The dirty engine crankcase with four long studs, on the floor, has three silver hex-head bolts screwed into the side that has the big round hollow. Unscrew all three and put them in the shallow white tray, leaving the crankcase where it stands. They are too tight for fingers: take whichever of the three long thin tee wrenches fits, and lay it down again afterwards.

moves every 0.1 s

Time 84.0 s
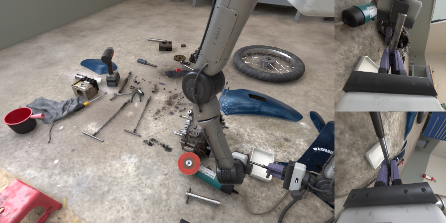C543 R584678368560549563511416554009e529586372 L600671353421525556502410543010e661588358

L500500500548485466500
L500500500549484466500
L500500500549484466500e496499502
L500501500549484465500
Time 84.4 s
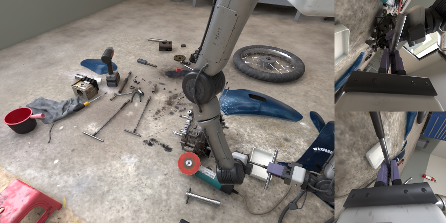C543 R584678368560549563512416553008e529586372 L600671354421524556453417471010e660588358

L500501500548485465500
L500501500548485465500
L500501500545485468520
L500501500528490479500
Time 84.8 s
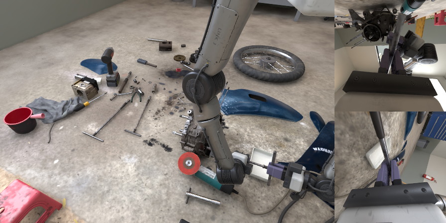C543 R584678368560549563512416553009e529586372 L600671354421524556439481423010e659588359

L500501500511496492500
hold
hold
hold
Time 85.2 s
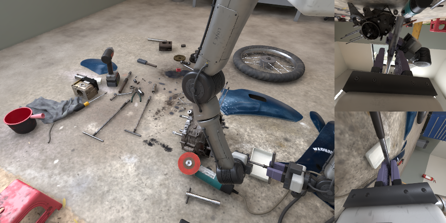C543 R584678368560549563511416554008e529586373 L600671353421525556440486421030e659588359

hold
hold
L501499499498501501500
L511496492490503507500e507500504
L521493485479507514500
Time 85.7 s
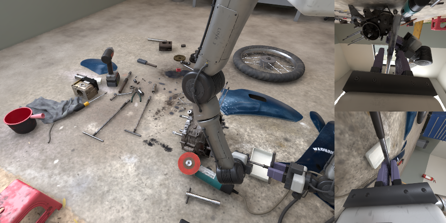C543 R584678368560549563511416554008e529586372 L602670352421525556439478424030e661588359

L518495488467511523500
L507498496457514530500
L499500501453515534500
L497500501452515534500e501500499
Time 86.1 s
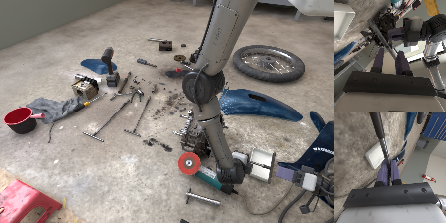C543 R584678368560549563511416554008e529586372 L606669349421525556449422464030e666588359

L499500499452515535500
L500500500452515534500
L500500501451515534500
L500500501451515534500e502500501
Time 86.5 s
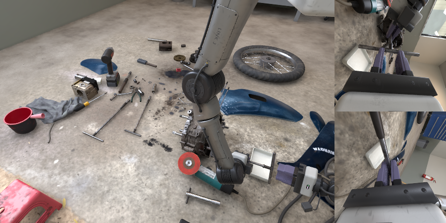C543 R584678368560549563511416554008e529586372 L606669349421525556489404527030e667588359

L499500501452516534500
L499500500452516534500
L499500500451515534500
L498500502453515533500
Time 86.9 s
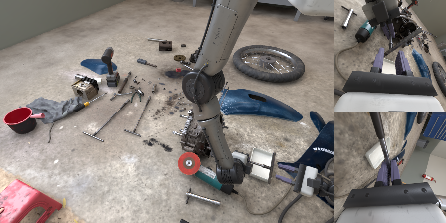C543 R584678368560549563511416554008e529586373 L606669349421525556545463581030e668588358

L488504510462512527500
L478507516472509520470
L480505513485505511500
L491502505494502504500
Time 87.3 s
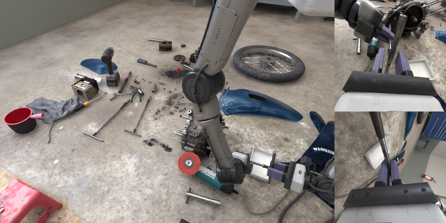C543 R584678368560549563511416554008e529586372 L600671354421525556560513579030e663588357

hold
hold
hold
hold
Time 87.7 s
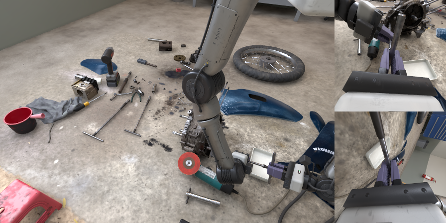C543 R584678368560549563511416554008e529586372 L600671353421525556560515578010e663588357

hold
hold
hold
L499500500520494486500e496500502
L499500500540487473500
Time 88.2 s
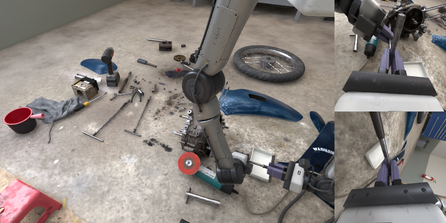C543 R584678368560549563511416554009e529586372 L600671353421525556556491582010e662588357

L499500500548484466500
L499500501548485466500
L500500501549485466500
L500500501549484466500e496499502
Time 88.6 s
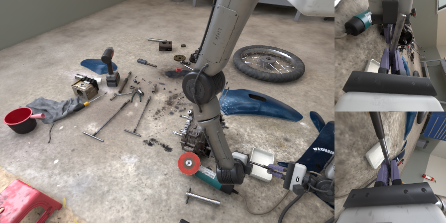C543 R584678368560549563511416554009e529586372 L600671353421525556516419557010e662588357

L499500501549484465500
L499501501548484466500
L499501501548484466500
L499500500549485466500
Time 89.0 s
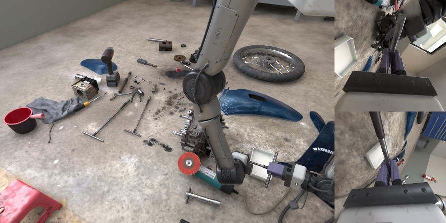C543 R584678368560549563512416553009e529586372 L600671353421525556463408489010e661588358

L499500500549485466500e496500503
L499501500548484466500
L499501501548484465500
L500501501545485467520
